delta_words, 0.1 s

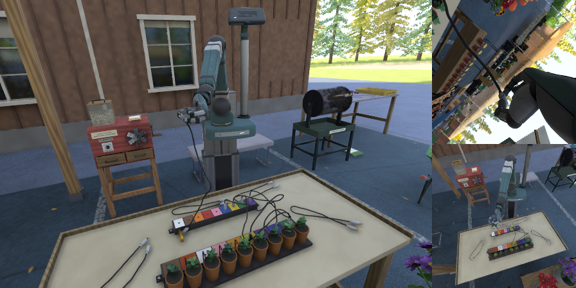R -123 169 674, -73 8 -68, 68 13 -72, 2, tips 18 34 107, 19 58 108, 6 45 62. Base. Camera 712, -2 37 93, 100 5 0

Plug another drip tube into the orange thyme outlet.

R up 41 tipaway 0 close 2t501510495i502490494m500500500 B500500500
